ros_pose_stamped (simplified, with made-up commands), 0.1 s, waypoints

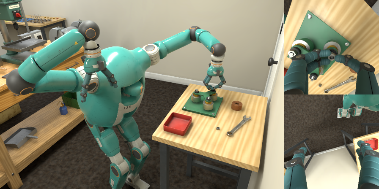R 280 -300 1161, 0 0 -100, 0 100 0, 126, tips 0 -75 146, 12 74 147, -12 74 147. L 444 357 938, -2 0 -100, 68 74 -1, 8, tips 0 15 129, 12 -10 131, -12 -10 131. Base. Camera 957 -749 1591, -61 62 -50, 73 68 -5
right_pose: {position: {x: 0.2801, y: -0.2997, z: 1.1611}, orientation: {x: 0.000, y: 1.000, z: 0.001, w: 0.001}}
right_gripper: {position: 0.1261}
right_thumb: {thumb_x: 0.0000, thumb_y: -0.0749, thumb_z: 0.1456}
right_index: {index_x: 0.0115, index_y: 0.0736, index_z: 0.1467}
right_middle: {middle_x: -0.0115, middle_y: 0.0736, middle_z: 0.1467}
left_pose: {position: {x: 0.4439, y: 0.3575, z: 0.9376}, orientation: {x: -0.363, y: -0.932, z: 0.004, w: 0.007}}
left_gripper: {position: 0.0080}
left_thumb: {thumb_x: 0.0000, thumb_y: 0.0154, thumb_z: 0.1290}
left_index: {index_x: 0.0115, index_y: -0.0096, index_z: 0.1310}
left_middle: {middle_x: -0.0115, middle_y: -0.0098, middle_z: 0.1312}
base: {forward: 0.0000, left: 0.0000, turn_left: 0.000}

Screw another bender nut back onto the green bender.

right_pose: {position: {x: 0.2800, y: -0.3000, z: 1.1610}, orientation: {x: 0.000, y: 1.000, z: 0.000, w: 0.000}}
left_pose: {position: {x: 0.4449, y: 0.3574, z: 0.9374}, orientation: {x: -0.499, y: -0.867, z: 0.002, w: 0.007}}
left_gripper: {position: 0.0000}
left_thumb: {thumb_x: 0.0000, thumb_y: 0.0098, thumb_z: 0.1263}
left_index: {index_x: 0.0115, index_y: -0.0039, index_z: 0.1279}
left_middle: {middle_x: -0.0115, middle_y: -0.0034, middle_z: 0.1277}
base: {forward: 0.0002, left: 0.0003, turn_left: -0.001}
